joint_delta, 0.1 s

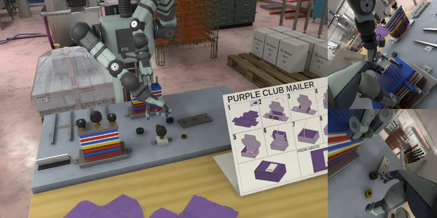R joints 111 7 37 71 1 -35 -77, 567 13 54, 0 0 -100, 14 99 0, 68, tips 13 -1 104, 20 80 105, 5 80 105, -8 34 55. L joints 150 -9 49 124 41 1 33, 422 1 133, -2 0 -100, -100 0 2, 70, tips 13 2 105, 20 -80 105, 6 -80 105, -8 -34 55. Torso joints 667. Base. Camera 1526 -210 648, -84 22 -49, 28 96 -4

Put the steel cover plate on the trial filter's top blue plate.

R500500500501500501500499t500500500i500500500m500500500r500500500 L520512509500501477493501t500500500i500500500m500500500r500500500 B500500500
